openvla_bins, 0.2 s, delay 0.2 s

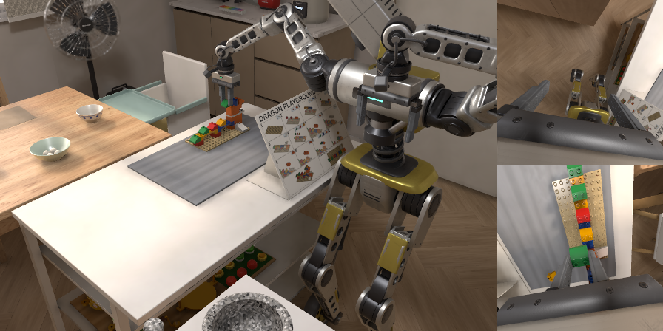R -88 -259 1903, 1 86 51, -76 -33 57, 30. L 301 -84 1052, 1 85 52, -72 -35 59, 110. Base. Camera 924, -1 -85 -52

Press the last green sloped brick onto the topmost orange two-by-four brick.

129 132 137 128 128 128 0 128 128 128 128 128 128 255 128 128 128
